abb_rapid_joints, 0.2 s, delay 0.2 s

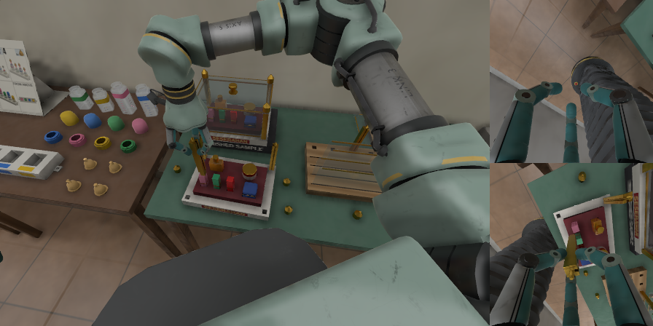R joints 103 17 -100 98 -108 99 -53, 474 -30 239, -1 1 -100, 19 -98 -1, 16, tips 0 -17 146, 14 8 145, -14 7 145. L joints 121 78 -106 138 -114 117 -27, 299 345 272, 0 0 -100, 67 -74 0, 34, tips 0 25 146, 21 -13 147, -22 -13 147. Torso joints 406. Base. Camera 94 -24 634, 58 -21 -79, -34 -94 0
T_ROB_R: MoveAbsJ [103.3,17.4,-100.2,97.6,-107.6,98.6,-53.0], vmax, fine, tool0;
T_ROB_R: g_MoveTo 16.4;
T_ROB_R: Set_thumb [0.0,-16.8,146.0];
T_ROB_R: Set_index [14.0,7.6,145.4];
T_ROB_R: Set_middle [-14.2,7.2,145.2];
T_ROB_L: MoveAbsJ [121.0,78.3,-105.7,138.3,-114.2,116.8,-27.1], vmax, fine, tool0;
T_ROB_L: g_MoveTo 34.2;
T_ROB_L: Set_thumb [0.0,25.2,146.3];
T_ROB_L: Set_index [21.5,-12.6,146.8];
T_ROB_L: Set_middle [-21.8,-12.9,146.7];
Set_torso [405.6];
Set_base [0.0,0.0,0.0];

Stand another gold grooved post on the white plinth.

T_ROB_R: MoveAbsJ [96.7,8.6,-101.3,91.5,-111.0,94.2,-47.2], vmax, fine, tool0;
T_ROB_R: g_MoveTo 1.4;
T_ROB_R: Set_thumb [0.0,-5.0,139.7];
T_ROB_R: Set_index [1.7,-0.9,138.3];
T_ROB_R: Set_middle [-2.0,-2.1,137.5];
T_ROB_L: Set_thumb [0.0,25.3,146.2];
T_ROB_L: Set_index [21.4,-12.6,146.9];
T_ROB_L: Set_middle [-21.7,-12.9,146.7];
Set_base [0.1,0.1,0.0];
